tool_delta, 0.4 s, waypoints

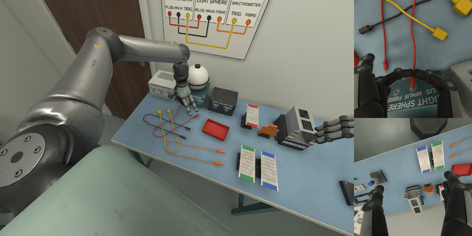R 458 306 151, 0 100 0, -84 0 55, 126, tips 0 -75 145, 23 74 147, 0 74 147, -23 74 147. L 36 567 558, 8 100 -2, -63 7 77, 0, tips 0 11 129, 23 -86 141, 0 -7 131, -23 -91 138. Base. Head 33 51. Camera 1476, 0 78 63, 100 0 0

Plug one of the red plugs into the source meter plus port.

R500500500 L565567485500506480500t500492495i500506503m500513492r500504502
